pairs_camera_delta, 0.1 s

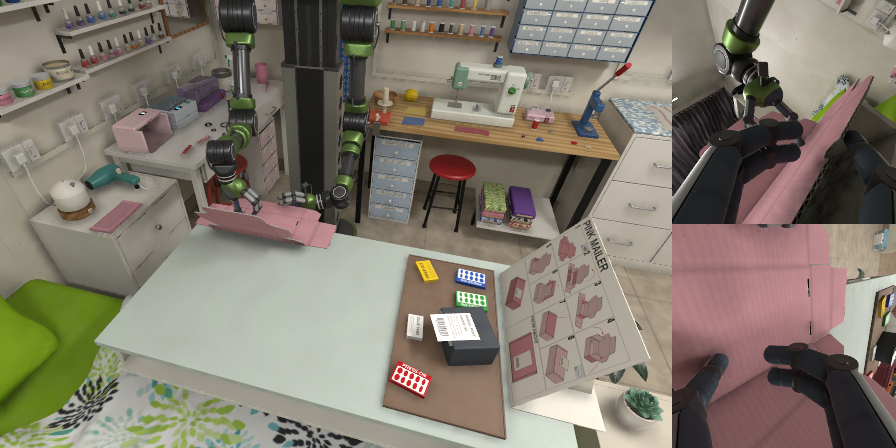R -263 -36 1281, 62 71 32, 72 -37 -58, 40, tips 0 -65 147, 12 -8 133, -12 -8 133. L -204 -89 1389, -82 -7 -57, -54 42 73, 44, tips 0 69 145, 12 8 133, -12 9 133. Base. Camera 1156, 2 -78 -63

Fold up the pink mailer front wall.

R: position x=+2 y=+8 z=+8 rotation rx=-0.1 ry=+1.3 rz=-1.8 grip=+23 thumb thumb_x=+0 thumb_y=-25 thumb_z=-10 index index_x=+0 index_y=+0 index_z=+0 middle middle_x=+0 middle_y=+0 middle_z=+0 | L: position x=+1 y=-7 z=-5 rotation rx=+0.1 ry=+0.0 rz=-0.1 grip=-1 thumb thumb_x=+0 thumb_y=+0 thumb_z=+0 index index_x=+0 index_y=+0 index_z=+0 middle middle_x=+0 middle_y=+0 middle_z=-1 | base forward=+0 left=+0 turn_left=+0.0
